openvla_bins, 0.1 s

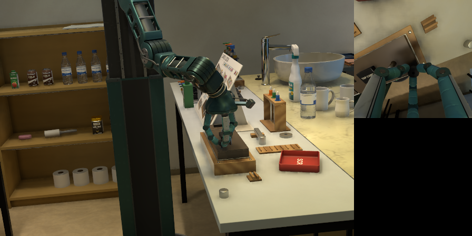R 141 70 1441, 7 96 27, -77 22 -60, 19, tips 0 -17 152, 16 9 152, -16 9 152. Base. Camera 1373, -7 -96 -26

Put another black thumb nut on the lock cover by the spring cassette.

128 128 128 128 128 128 7 128 128 128 128 128 128 128 128 128 128 128 128
